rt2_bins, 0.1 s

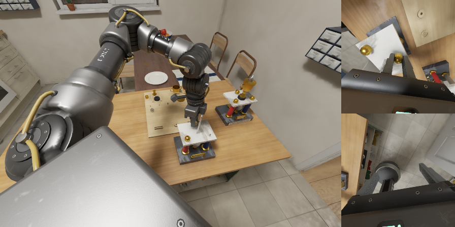R 527 -352 265, 0 0 -100, 0 -100 0, 110. L 463 212 169, 2 -12 -99, 97 23 0, 23. Base. Head 41 48. Camera 110 51 638, 51 44 -74, 65 -76 0

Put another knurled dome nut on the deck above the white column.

0 128 128 128 128 128 128 0 128 128 127 128 128 128 255 128 128 128 128 128
